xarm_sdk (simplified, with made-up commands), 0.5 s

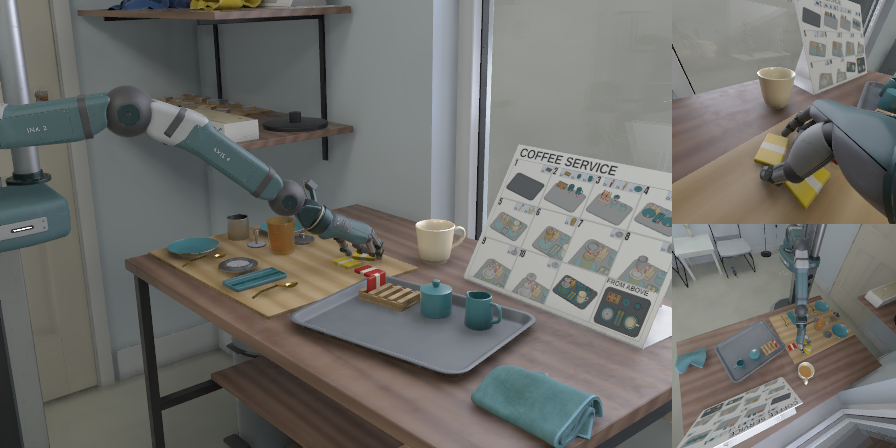R 282 780 22, -32 52 -79, 84 55 2, 38, tips 16 9 125, 15 82 125, 6 43 74. Base. Camera 1595 -168 586, -80 53 -29, 56 83 -2
arm.set_servo_cartesian([281.9, 780.3, 22.4, 178.8, -37.5, 123.8])
arm.set_gripper_position(338)
arm.move_thumb(16.2, 9.3, 124.7)
arm.move_index(15.1, 81.6, 125.5)
arm.move_middle(6.3, 43.4, 74.0)
base.move(0.0, 0.0, 0.0)

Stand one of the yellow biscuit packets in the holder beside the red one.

arm.set_servo_cartesian([283.0, 780.2, 19.7, 178.7, -37.5, 123.9])
arm.set_gripper_position(168)
arm.move_thumb(15.6, 21.1, 123.8)
arm.move_index(16.2, 66.7, 123.6)
arm.move_middle(6.3, 43.3, 71.1)
